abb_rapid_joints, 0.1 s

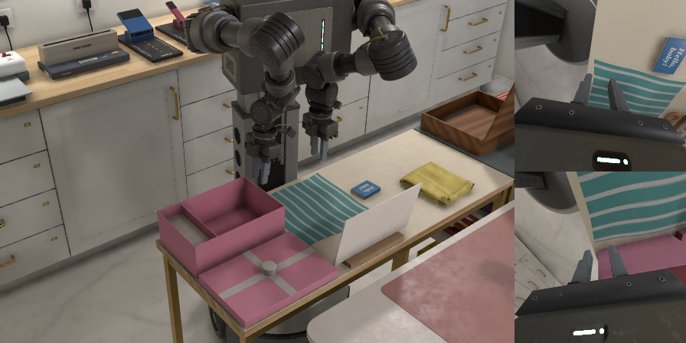R joints 108 -7 -147 144 -41 -25 115, 286 -181 88, 3 -12 -99, 97 25 0, 30. L joints 93 -16 -117 137 -68 -17 164, 229 35 86, 0 1 -100, 97 25 0, 30. Torso joints 770. Base. Camera 1680 -725 1053, -79 30 -54, 36 93 -1
T_ROB_R: MoveAbsJ [108.2,-7.4,-146.7,143.8,-40.7,-25.4,114.5], vmax, fine, tool0;
T_ROB_R: g_MoveTo 30.0;
T_ROB_L: MoveAbsJ [92.9,-16.4,-116.7,136.8,-68.3,-17.2,163.9], vmax, fine, tool0;
T_ROB_L: g_MoveTo 30.3;
Set_torso [769.9];
Set_base [0.0,0.0,0.0];

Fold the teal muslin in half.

T_ROB_R: MoveAbsJ [106.6,-6.4,-146.0,142.9,-42.5,-25.5,114.2], vmax, fine, tool0;
T_ROB_L: MoveAbsJ [92.0,-16.3,-117.5,136.0,-68.3,-17.9,163.0], vmax, fine, tool0;
Set_torso [768.7];
